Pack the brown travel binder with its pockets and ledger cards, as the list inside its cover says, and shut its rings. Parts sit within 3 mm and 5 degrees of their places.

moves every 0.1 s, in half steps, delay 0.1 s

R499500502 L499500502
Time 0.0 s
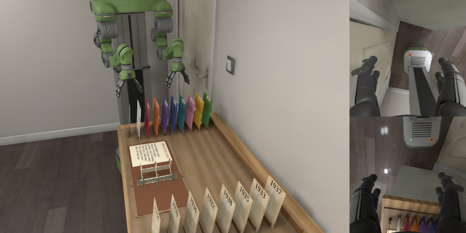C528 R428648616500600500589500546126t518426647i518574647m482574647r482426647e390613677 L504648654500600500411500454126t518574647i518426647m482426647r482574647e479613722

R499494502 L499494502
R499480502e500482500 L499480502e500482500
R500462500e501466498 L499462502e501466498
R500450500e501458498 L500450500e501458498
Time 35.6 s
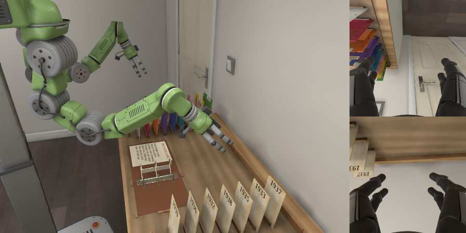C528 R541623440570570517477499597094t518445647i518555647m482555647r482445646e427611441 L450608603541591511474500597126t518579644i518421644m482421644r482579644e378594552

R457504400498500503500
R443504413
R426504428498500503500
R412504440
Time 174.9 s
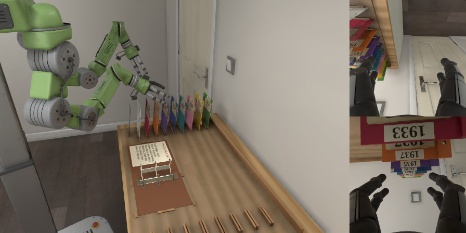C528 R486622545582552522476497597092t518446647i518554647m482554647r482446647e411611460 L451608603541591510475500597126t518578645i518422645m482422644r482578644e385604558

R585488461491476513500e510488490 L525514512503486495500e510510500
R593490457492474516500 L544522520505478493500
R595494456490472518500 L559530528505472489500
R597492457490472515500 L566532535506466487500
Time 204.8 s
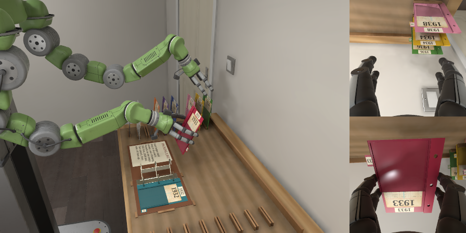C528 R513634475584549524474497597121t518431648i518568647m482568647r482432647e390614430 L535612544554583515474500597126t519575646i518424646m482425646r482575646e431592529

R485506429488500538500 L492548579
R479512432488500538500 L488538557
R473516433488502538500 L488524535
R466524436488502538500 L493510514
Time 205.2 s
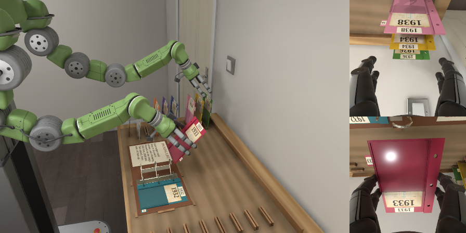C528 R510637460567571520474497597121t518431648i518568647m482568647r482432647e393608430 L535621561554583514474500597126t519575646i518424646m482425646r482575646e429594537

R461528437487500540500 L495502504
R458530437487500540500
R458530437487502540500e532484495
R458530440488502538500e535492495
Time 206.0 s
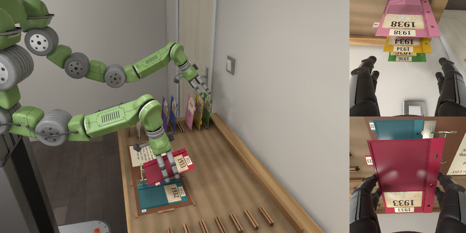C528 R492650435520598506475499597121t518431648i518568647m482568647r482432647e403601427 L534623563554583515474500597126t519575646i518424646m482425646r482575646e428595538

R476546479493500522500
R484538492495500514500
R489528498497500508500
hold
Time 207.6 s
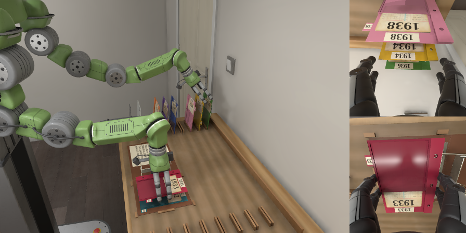C528 R487666430502600501476500597121t518431647i518568647m482568647r482432647e407603427 L537632563554583514475500597126t518577645i518424645m482423645r482577645e429594538

R498526499
R498524499 L496502499
R496520499
R497512501
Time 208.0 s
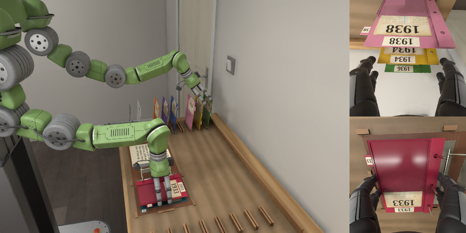C528 R487672429502600501476500597121t518431647i518568647m482568647r482432647e407605427 L537633563554583514475500597126t519577645i518424645m482423645r482577645e429595538

R497506501
hold
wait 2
Rt500503501i500496502m500494502r500506502 L498498499t500492501i500505501m500506501r500495501
Rt500499500i500500501m500500501r500500501 Lt500486501i500511501m500512501r500489501
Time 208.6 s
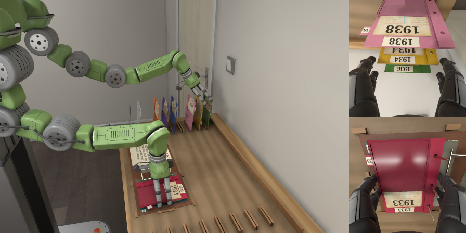C528 R486673429503600501476500597121t518431647i518568647m482568647r482432647e407606427 L537633563554583514475500597126t518577645i518424645m482423645r482577645e429595538

Ri500501500m500501500r500499500 Lt500487501i500510501r500490501
Rt500498500i500501500m500501500r500499500 Lt500499500i500503500
Rt500498500i500502500m500502500r500498500 Lt500503501i500504502
Rt500498500i500503500m500503500r500498500 Lt500499502i500510503m500505502r500495502
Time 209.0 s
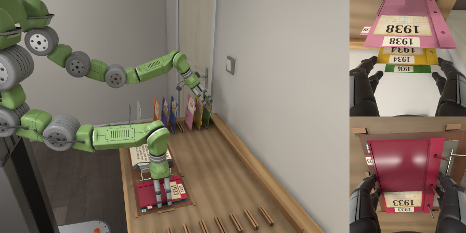C528 R486673429503600501476500597125t518429647i518570647m482570647r482430647e407606427 L537633563554583514475500597122t518567646i518429645m482435646r482566646e429595538

Rt500497499i500505498m500504499r500496499 Lt500496502i500508503
Ri500505498m500503499 Lt500494501m500505501r500495501
Ri500503499 Lt500495501i500507501
Ri500501500
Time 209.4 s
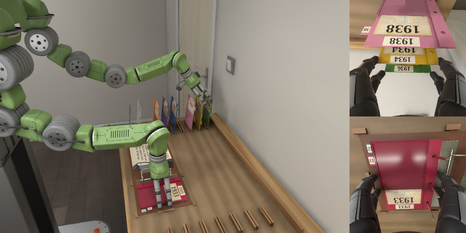C528 R486673429503600501476500597126t518425646i518574646m482574646r482426646e407606427 L537633563554583514475500597122t518569647i518431646m482439648r482561648e429595538

hold
Rm500501500
R498494499 L496496499
R498486499 L491494499
R497472501 L487490498
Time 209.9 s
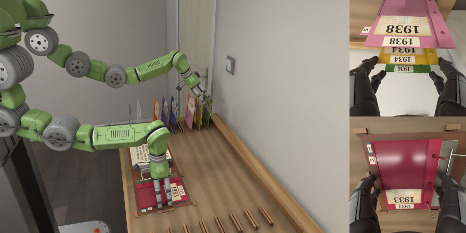C528 R487672429503600501476500597126t518425646i518576646m482576646r482425646e407606427 L537633563554583514475500597122t518569647i518432646m482441648r482560648e429595538

R497456501 L483486496
R497442501 L483486496
R497432501 L485490497
R498426503 L489490498
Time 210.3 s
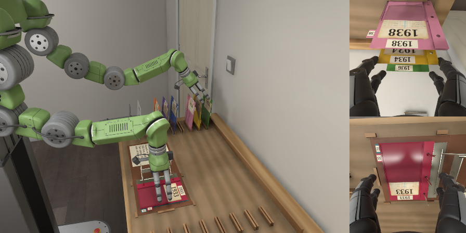C528 R486663429503600501476500597126t518425646i518576646m482576646r482425646e407603427 L534631562554583514475500597122t518569647i518432646m482441648r482560648e427598538

R497424505
R497436505e509478501
R497452505e509490501
R498472503e509496501
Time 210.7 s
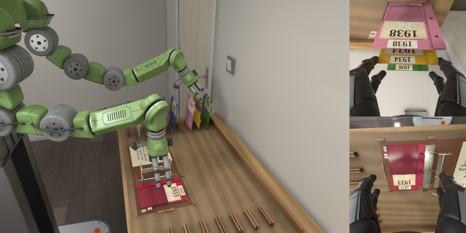C528 R486649430503600501476500597126t518425646i518576646m482576646r482425646e407597427 L533630562554583514475500597122t518569647i518432646m482441648r482560648e426598538

R497486501e507496500
Re506498499
hold
hold
R503498507501500496500t500496498i500504498m500504498r500496498 L497494501
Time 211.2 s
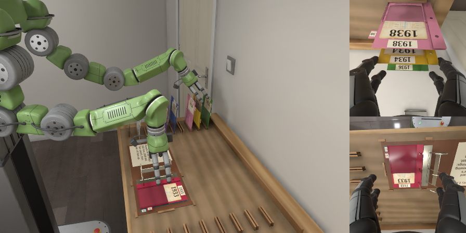C528 R486646431503600501476500597126t518425646i518576646m482576646r482425646e408597427 L534630562554583514475500597122t518569647i518432646m482441648r482560648e426598538

R510494514502500489500 L498490499
R518490527505500482500i500503498m500503498 L499482494
R527486538508500474500r500498499 L500476486
R534484545508498467500 L504468473
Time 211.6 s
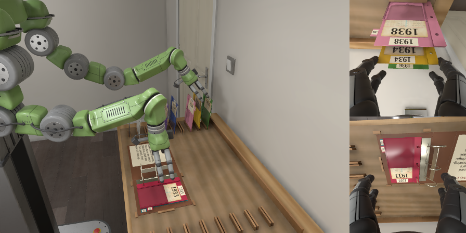C528 R490645435512599503476500597126t518421644i518579644m482579644r482422644e407598428 L534628561554583514475500597122t518569647i518432646m482441648r482560648e427598537

R538482550509498462500 L508466460501500498500
R540482551510500461500 L514464444
R540482551512500462500 L516464431501498498500
R540482551510498463500 L520462417504500498500
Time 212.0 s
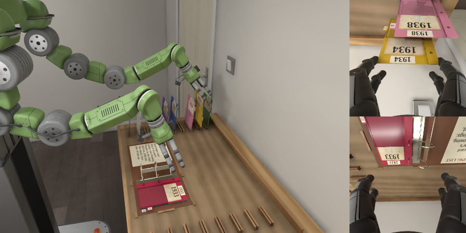C528 R499641445537593509475500597126t518421644i518579644m482579644r482421644e402603429 L536621552555582514475500597122t518569647i518432646m482441648r482560648e429595534

R539482553509498462500 L523466406504500498500
R536482554510500461500 L518468403502500497500
R529482554512500462500 L508468406502500497500
R517482557512500462500 L492466412502500497500
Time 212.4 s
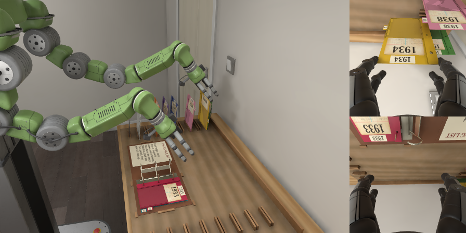C528 R508638457559579515475500597126t518421644i518579644m482579644r482421644e398609430 L541615533556581516474498597122t518569647i518432646m482441648r482560648e432591524

R506480562512500462500 L479464418
R497480565512500462500 L463464424501500498500
R491480566512500462500 L452464431
R491480566512500462500 L445466443
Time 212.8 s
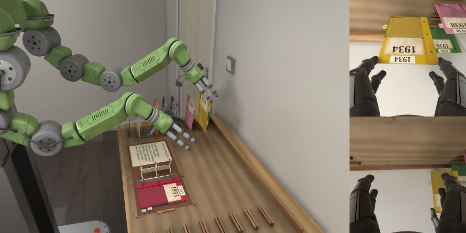C528 R510633470578559521475499597126t518421644i518579644m482579644r482421644e392614430 L536608516558580518474497597122t518569647i518432646m482441648r482560648e431591515

R491480566512500462500 L444470454
R491480566512500462500 L450476466
R493480568510500463500 L460482473
R493480568510500463500 L472486484
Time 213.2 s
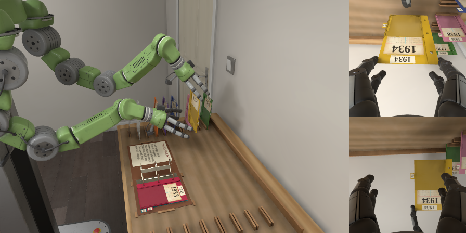C528 R509629483591535524475499597126t518421644i518579644m482579644r482421644e386619430 L526602507558580518474497597122t518569647i518432646m482441648r482560648e427594509

R492482565510500463500 L482492490
R492484562512500465500 L491494496
R493482556510500468500
R493486542507500476500
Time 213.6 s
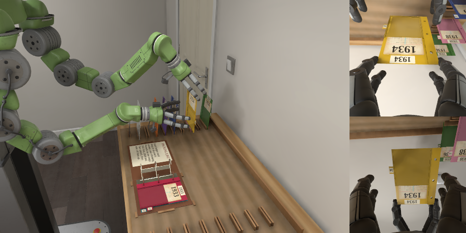C528 R508625497596510525475497597126t518421644i518579644m482579644r482421644e387624432 L523600505558580517474497597122t518569647i518432646m482441648r482560648e425595508

R495490525504500483500
R498494511
hold
hold
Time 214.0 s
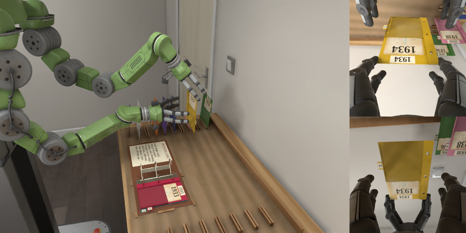C528 R508623502597500525475497597126t518421644i518579644m482579644r482421644e389628435 L523600505557580517474497597122t518569647i518432646m482441648r482560648e425595508

hold
R502498501t500504502i500498501m500498501r500502501
R509498504t500507503i500494503m500493503r500506503
R521496505499500502500t500503501i500498501m500497501r500502501
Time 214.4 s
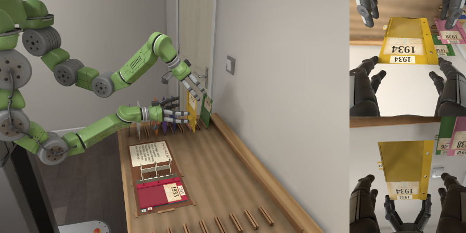C528 R508623502597500526474497597126t518423645i518578644m482578644r482422644e389628435 L523600505557580518474497597122t518569647i518432646m482441648r482560648e425595508

R530498506499498504500t500501500i500497501m500497501r500503501
R532496507499498504500t500498500i500501500m500501500r500499500
R532496507499500504500t500499500
R523498506r500499500
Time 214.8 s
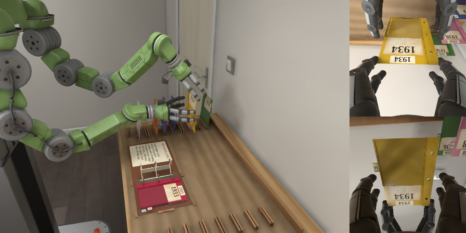C528 R515622503596502526474497596126t518424646i518576646m482575646r482424646e393626438 L523601505557580517474497597122t518569647i518432646m482441648r482560648e425595508

R514498505499500502500i500499500
R503498502i500499500 Li500508502
R500496500
hold
